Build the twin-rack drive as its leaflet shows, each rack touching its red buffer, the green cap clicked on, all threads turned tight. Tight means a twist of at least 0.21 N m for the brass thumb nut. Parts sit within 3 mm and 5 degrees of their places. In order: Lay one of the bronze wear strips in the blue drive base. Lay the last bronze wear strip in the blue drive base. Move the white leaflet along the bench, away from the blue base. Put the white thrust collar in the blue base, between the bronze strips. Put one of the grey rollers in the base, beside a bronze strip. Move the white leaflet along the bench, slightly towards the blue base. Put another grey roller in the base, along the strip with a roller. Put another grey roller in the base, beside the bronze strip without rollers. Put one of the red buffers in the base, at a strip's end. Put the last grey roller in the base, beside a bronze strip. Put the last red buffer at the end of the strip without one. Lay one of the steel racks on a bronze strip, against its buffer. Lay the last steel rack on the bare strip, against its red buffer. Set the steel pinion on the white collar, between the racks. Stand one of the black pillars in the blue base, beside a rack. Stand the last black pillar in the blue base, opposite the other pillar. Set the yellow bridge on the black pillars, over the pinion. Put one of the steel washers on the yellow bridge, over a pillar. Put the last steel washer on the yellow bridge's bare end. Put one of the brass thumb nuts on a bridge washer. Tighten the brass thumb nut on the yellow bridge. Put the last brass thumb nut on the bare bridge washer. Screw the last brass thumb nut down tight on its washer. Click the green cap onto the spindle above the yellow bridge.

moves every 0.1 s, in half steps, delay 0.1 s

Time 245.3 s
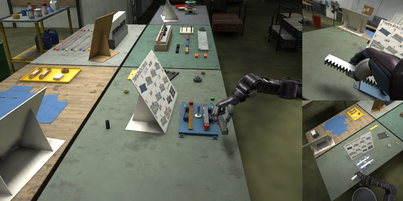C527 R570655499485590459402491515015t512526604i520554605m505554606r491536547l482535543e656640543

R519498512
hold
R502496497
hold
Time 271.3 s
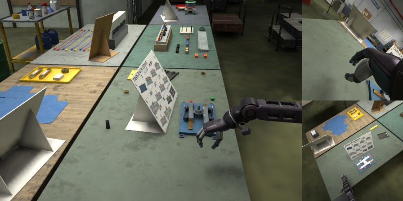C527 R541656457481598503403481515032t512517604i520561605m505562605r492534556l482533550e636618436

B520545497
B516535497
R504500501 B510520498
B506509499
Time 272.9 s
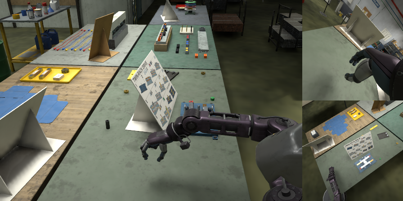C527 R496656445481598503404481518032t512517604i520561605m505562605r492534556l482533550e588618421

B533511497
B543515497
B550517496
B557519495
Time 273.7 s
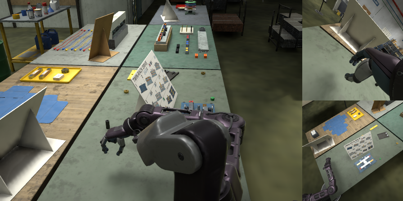C527 R452657456482598504404481520032t512517604i520561605m505562605r492534556l482533550e546618429

B564522495
B560521495
B554518496
B548516496
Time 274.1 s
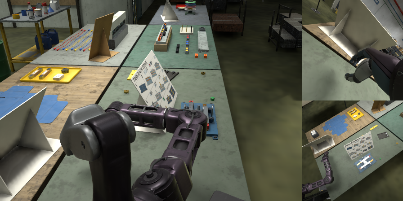C527 R428657463482598504404481522032t512517604i520561605m505562605r492534556l482533550e521618434

B540513497
B530510498
B520507499
B510504499
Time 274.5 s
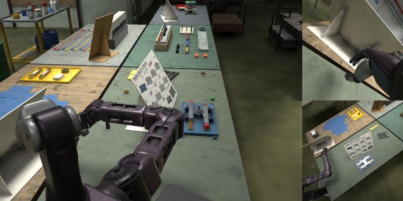C527 R415657466482598504404481522032t512517604i520561605m505562605r492534556l482533550e508618437

hold
hold
hold
hold
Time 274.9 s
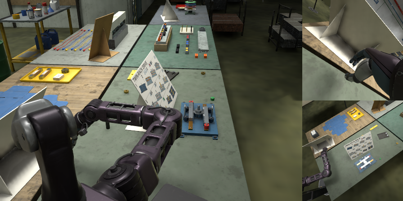C527 R415657466482598504404481522032t512517604i520561605m505562605r492534556l482533550e507618438

R501500508500504500500
R508498522500512500500
R519498543500522500500
R528498565500534500500
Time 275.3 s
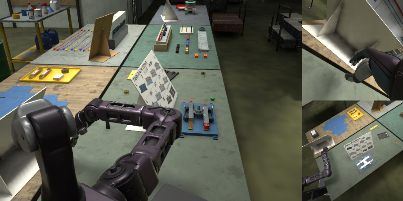C527 R416657471482598505406481529032t512517604i520561605m505562605r492534556l482533550e508618437

R537500593500546500500
R543498610501554498500
R547498621501560498500
R549498625503562500500
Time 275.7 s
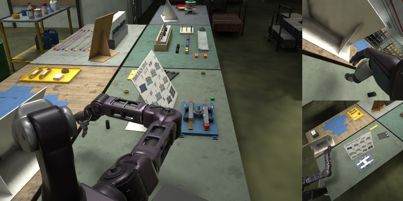C527 R425657492485598510422482560032t512517604i520561605m505562605r492534556l482533550e506619438

R551498629503564500500
R551496629503564500500
R549498628503564500500
R546498623503562500500
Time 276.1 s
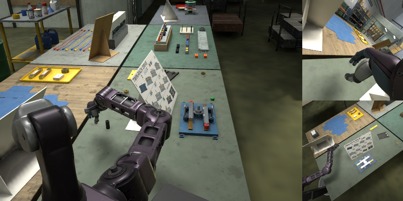C527 R434657515490598515449482584032t512517604i520561605m505562605r492534556l482533550e499621440

R536500600503550500500
R528500578503540500500
R523506559503530500500
R514516534502520497500
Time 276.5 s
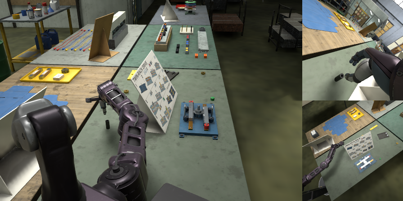C527 R442657536495598518481482596032t512517604i520561605m505562605r492534556l482533550e474621443

R507516511502510497500
hold
hold
hold
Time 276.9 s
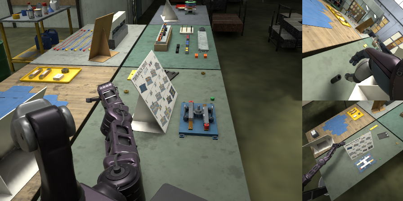C527 R443660538497598518485481597032t512517604i520561605m505562605r492534556l482533550e467620442

hold
R498498496
hold
R502500494
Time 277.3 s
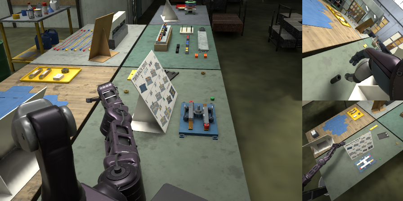C527 R442660538497598519485481597032t512517604i520561605m505562605r492534556l482533550e467620442

R502504491500502500500
R504514485
R502526478500504500500e559518503
R503530474500504500500e557516502
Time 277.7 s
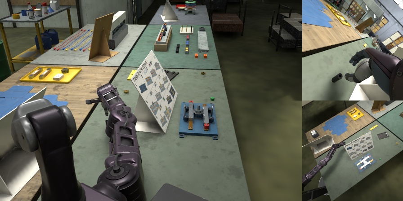C527 R443662536498598519486481597032t512517604i520561605m505562605r492534556l482533550e474622443

R503526477500504500500
R502512484
hold
R499500494
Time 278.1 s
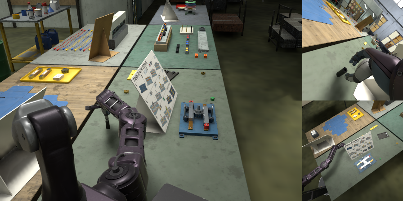C527 R443666533498598519488481597032t512517604i520561605m505562605r492534556l482533550e480624443

hold
hold
hold
hold
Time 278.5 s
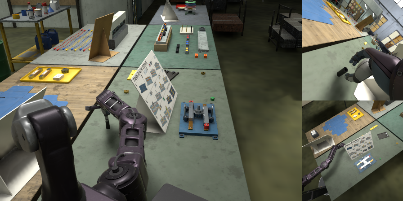C527 R443667533498598519488481597032t512517604i520561605m505562605r492534556l482533550e480624443

R500496497
R500494497
hold
R501496496
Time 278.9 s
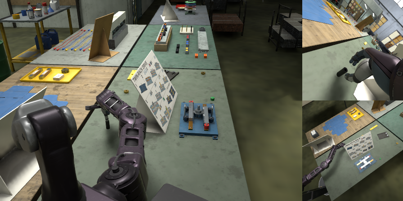C527 R443666533498598519488481597032t512517604i520561605m505562605r492534556l482533550e480624443

hold
hold
R501508498
R502520501
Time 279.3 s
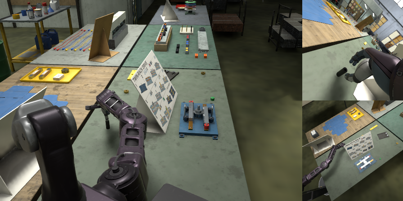C527 R443666533498598519488481597032t512517604i520561605m505562605r492534556l482533550e480624443

R500530503
R499536504t500505500i500495500m500495500
R499534504t500502500i500498500m500498500
R499526502t501506500i500498500m500498500r500500499l500500499
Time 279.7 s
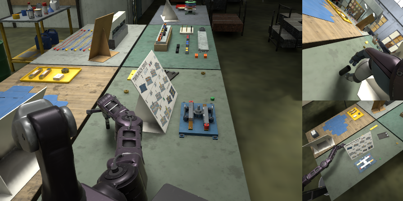C527 R443673535498598519488481597026t512520604i520559605m505559605r492534556l482533550e474627442

Rt500503500i500496500m500496500
R501504496t500503500
Rt500503500i500496500m500496500
Ri500496500m500496500r500500501l500500501
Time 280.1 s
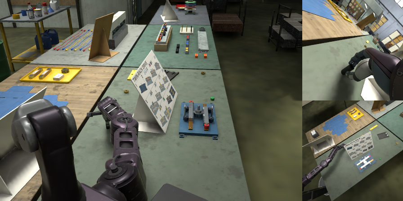C527 R443675535498598519488481597018t513524604i520555605m505555605r492534555l482533549e473628442

Rt500503500i500496500m500496500
Rt500501500i500499500m500499500
Rt500506498i500498499m500498499r500500499l501500499
Rt501511496i499496498m500496498r500500497l501500498
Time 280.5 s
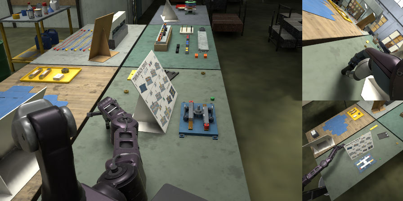C527 R443675535498598519488481597014t513525604i520553605m505552605r492534556l482533550e473628442

Rt501511496i499495498
R501490496t502509497i499493498m499496498r500500497l501500498
R501476496t502508498l501500498
R499452494t501504500i499495499m500499500r500500498l500500498
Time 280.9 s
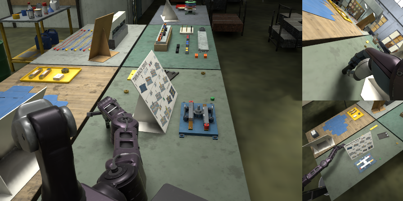C527 R443674535498598519488481597010t512529603i520553605m505550603r492534552l483533547e474627442

R499424489500498500500t501505499i499495499r500500498l500500498
R491406475499494502500i499495499r500500498l500500498
R485400455500488500500t502507498i499494499m500498500r500500498
R473416428500480500500t502508498m500497499r500501498l500500498
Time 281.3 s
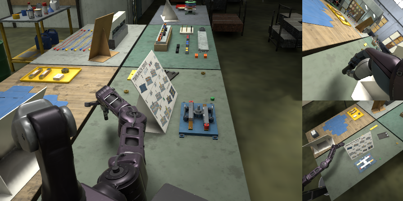C527 R442660532497598519486481597011t512528604i520553605m505550604r492533550l482533545e479623443

R463440402500470500500t502509498i499493498l500501498
R455468386499464502500r500501499
R450486376499462502500r500501499
R448496372497462500500t502507498i499495499m500498500l500501499
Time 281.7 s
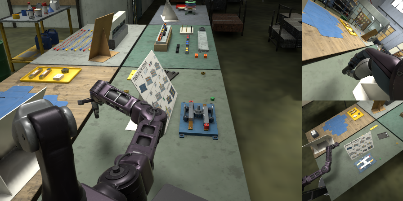C527 R433649511493598519464480591010t512528604i520552605m505549604r492535548l482534543e499619440

R446502371498462499500t502506498m500499500l500501500
R446502371498460499500t501505499i500496499r499501500
R447502374497460500500t501503499i500496499m499500500r500500501l500500501
R448500375497460500500t501502500i500497499m500501500r500500502l501499502
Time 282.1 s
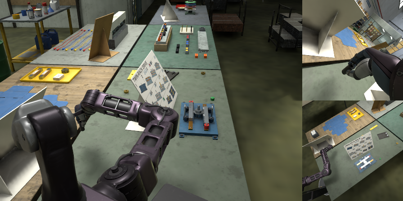C527 R423649486489598517442480579011t513527604i520552606m505549605r491535548l482535543e505618438

R445502373497460500500r500499503l501499503
R446502371497460500500t501501500i499498499r500499503e493496505
R445502373497462500500l500499502e485498506
R446500371497460500500r500500502l500499502e475500509
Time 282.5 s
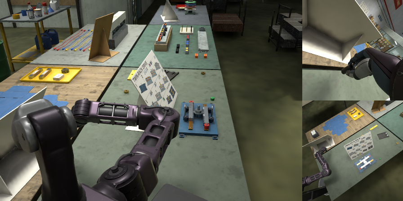C527 R412649461485598513423480561013t513526605i520552605m505550605r492534551l482534546e504617439

R446502371498460499500
R445500373498460499500t501503499
R445500373498460499500t501504499i500497500m500499500
R451500385498464499500
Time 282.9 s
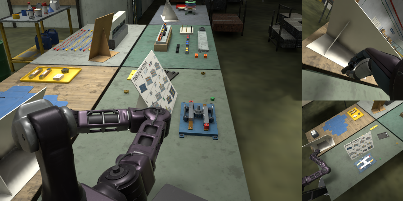C527 R402649436483598508410481539012t513526605i520552606m505550605r492534553l482533548e496619441

R456500397499468502500t501505499i499496499r500500499l500501499
R467500423499476502500i499496499m500499500
R478500447499484502500t500503499
R488500470500492500500i500497499
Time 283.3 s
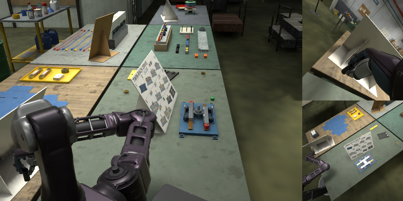C527 R395649420481598505404481522012t513527605i520552606m505550605r492534552l482534547e486622443

R496500486500496500500t501502499r500500501l500499501
Rt501502500i500498499m500501500
R500498497
Rt501504499m500499500
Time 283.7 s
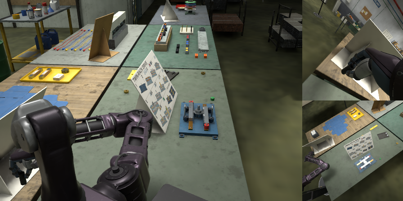C527 R394649419481598504404481521012t513526605i520552605m505550605r492534553l482533548e485622443

Rt501504499m500499500
Rt501503499 B495499502
B486497505
B475494509
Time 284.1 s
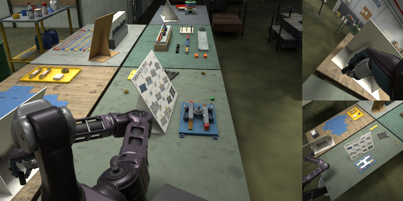C527 R395650418482598504404481520012t513526604i520552605m505549605r492534553l482533548e486622442

B465491512
Rt501504500 B456489515
Rt501504499i499497499 B448487517
B442486520
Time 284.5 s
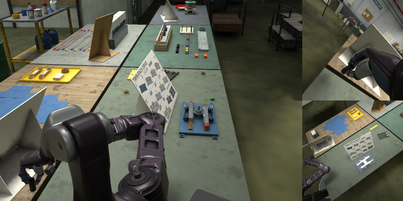C527 R409649409481598503403481516012t513527605i520552605m505549605r492534553l482533548e498622437

Rt501503499 B437484522
B433483523
B432483523
B433483523
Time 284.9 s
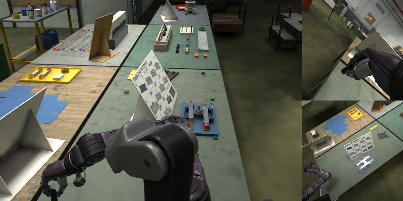C527 R431649396481598502402481510012t513526604i520552605m505549605r492534553l482533548e518622430

B435484523
B439485521
B444486519
B451488517
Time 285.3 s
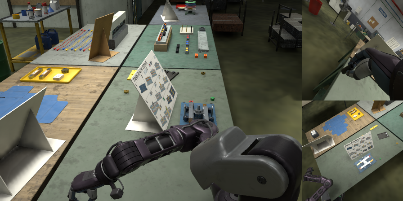C527 R452649385481598501402481503012t513526604i520552605m505549605r492534553l482533548e537622424

B458490515
B467492512
B477494508
B488497504
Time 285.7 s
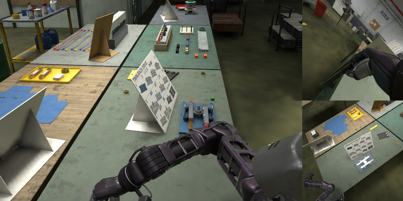C527 R464649379480598500402480500012t513526604i520552605m505549605r492534553l482533548e545622422

B492498503
B486494506
B472487511
B459481516
